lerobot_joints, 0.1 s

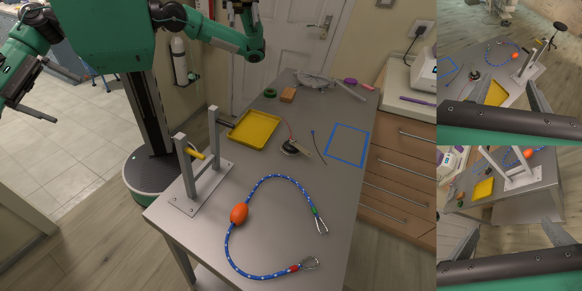R joints 56 31 -34 112 -93 81 17, 560 -52 248, 14 79 -60, 77 -46 -43, 110. L joints 2 64 52 138 -99 92 26, 419 450 352, 86 -11 -51, -10 -99 5, 62. Torso joints 653. Camera 1074 245 505, -71 13 -70, 20 98 -2
{"right_j1.pos": 55.7, "right_j2.pos": 31.0, "right_j3.pos": -33.7, "right_j4.pos": 112.3, "right_j5.pos": -92.5, "right_j6.pos": 81.0, "right_j7.pos": 16.8, "right_grip.pos": 100, "left_j1.pos": 2.2, "left_j2.pos": 63.8, "left_j3.pos": 52.1, "left_j4.pos": 138.0, "left_j5.pos": -99.3, "left_j6.pos": 92.1, "left_j7.pos": 25.9, "left_grip.pos": 56, "t1.pos": 653.4}

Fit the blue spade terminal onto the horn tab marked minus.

{"right_j1.pos": 55.7, "right_j2.pos": 31.0, "right_j3.pos": -33.8, "right_j4.pos": 112.3, "right_j5.pos": -92.5, "right_j6.pos": 81.0, "right_j7.pos": 16.8, "right_grip.pos": 100, "left_j1.pos": -1.2, "left_j2.pos": 62.4, "left_j3.pos": 49.3, "left_j4.pos": 132.9, "left_j5.pos": -104.8, "left_j6.pos": 91.2, "left_j7.pos": 17.9, "left_grip.pos": 55, "t1.pos": 653.4}
